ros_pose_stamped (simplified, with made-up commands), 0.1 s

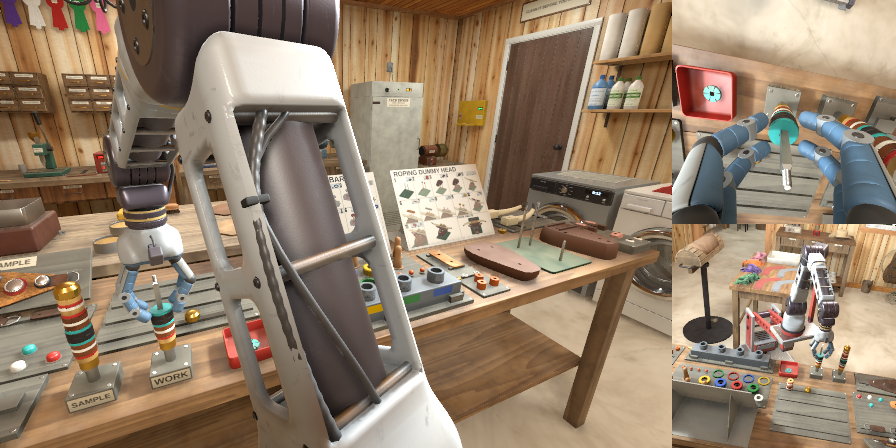R 819 -135 148, 1 3 -100, 36 93 4, 32, tips 18 -24 146, 18 24 147, -18 24 147, -18 -24 147. Base. Camera 291 112 468, 51 -80 -33, -84 -54 0
pose: {position: {x: 0.8185, y: -0.1345, z: 0.1476}, orientation: {x: 0.185, y: 0.983, z: 0.018, w: 0.004}}
gripper: {position: 0.0317}
thumb: {thumb_x: 0.0181, thumb_y: -0.0238, thumb_z: 0.1464}
index: {index_x: 0.0184, index_y: 0.0240, index_z: 0.1467}
middle: {middle_x: -0.0184, middle_y: 0.0241, middle_z: 0.1467}
ring: {ring_x: -0.0184, ring_y: -0.0240, ring_z: 0.1468}
base: {forward: 0.0000, left: 0.0000, turn_left: 0.000}

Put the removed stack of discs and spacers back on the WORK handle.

pose: {position: {x: 0.8185, y: -0.1345, z: 0.1776}, orientation: {x: 0.185, y: 0.983, z: 0.018, w: 0.004}}
gripper: {position: 0.0315}
index: {index_x: 0.0184, index_y: 0.0237, index_z: 0.1467}
middle: {middle_x: -0.0184, middle_y: 0.0242, middle_z: 0.1466}
ring: {ring_x: -0.0184, ring_y: -0.0244, ring_z: 0.1467}
base: {forward: 0.0000, left: 0.0002, turn_left: 0.000}
